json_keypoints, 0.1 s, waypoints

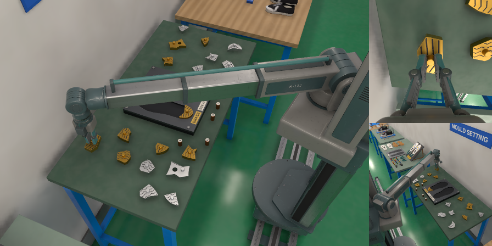R 727 657 930, 0 0 -100, -92 -40 0, 13. Base. Camera -13 1063 2009, 36 -50 -79, -82 -58 -1
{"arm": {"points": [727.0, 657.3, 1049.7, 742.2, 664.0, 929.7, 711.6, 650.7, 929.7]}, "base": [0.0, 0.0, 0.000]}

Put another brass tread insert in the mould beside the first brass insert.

{"arm": {"points": [698.4, 598.2, 1080.9, 704.2, 606.7, 960.9, 692.3, 590.0, 960.9]}, "base": [0.0, 0.3, 0.000]}
